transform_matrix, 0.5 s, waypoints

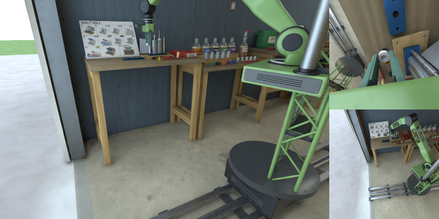R 908 204 906, 0 0 -100, 95 -32 0, 26. Base. Camera -192 1126 1018, 65 -65 -40, -70 -71 1
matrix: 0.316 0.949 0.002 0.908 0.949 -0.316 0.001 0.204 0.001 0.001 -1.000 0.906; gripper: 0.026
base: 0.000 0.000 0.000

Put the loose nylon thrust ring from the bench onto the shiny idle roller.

matrix: 0.317 0.948 -0.001 0.942 0.948 -0.317 0.000 0.142 0.000 -0.001 -1.000 0.993; gripper: 0.000
